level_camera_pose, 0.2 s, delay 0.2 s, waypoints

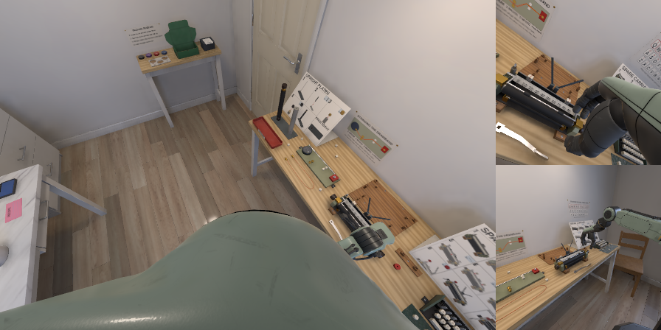R 497 833 176, 11 99 -1, 94 -10 33, 46, tips 20 24 149, 31 90 150, 8 89 150, -13 48 80. Base. Camera 1001, 0 84 54, 100 0 0
R624708294511599499594490533046t500500500i500500500m500500500r500500500 B500500500

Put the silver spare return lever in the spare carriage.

R621730290511599499594490533018t500515500i500486500m500486500r500500499
